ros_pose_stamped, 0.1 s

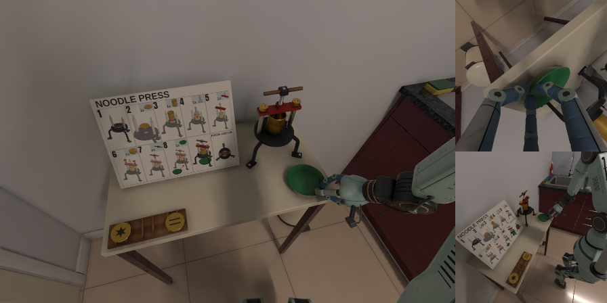R 385 -101 25, 44 43 -79, 57 54 62, 12, tips 0 -12 147, 13 8 147, -13 7 147. Base. Camera 49 210 653, 62 0 -78, 0 -100 0
pose: {position: {x: 0.3850, y: -0.1011, z: 0.0252}, orientation: {x: 0.371, y: 0.870, z: 0.300, w: 0.125}}
gripper: {position: 0.0117}
thumb: {thumb_x: 0.0000, thumb_y: -0.0116, thumb_z: 0.1470}
index: {index_x: 0.0130, index_y: 0.0077, index_z: 0.1467}
middle: {middle_x: -0.0128, middle_y: 0.0074, middle_z: 0.1468}
base: {forward: 0.0000, left: 0.0000, turn_left: 0.000}

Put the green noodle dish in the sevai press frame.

pose: {position: {x: 0.3850, y: -0.1012, z: 0.0252}, orientation: {x: 0.371, y: 0.870, z: 0.300, w: 0.125}}
gripper: {position: 0.0000}
thumb: {thumb_x: 0.0000, thumb_y: -0.0056, thumb_z: 0.1470}
index: {index_x: 0.0090, index_y: 0.0047, index_z: 0.1467}
middle: {middle_x: -0.0078, middle_y: 0.0044, middle_z: 0.1468}
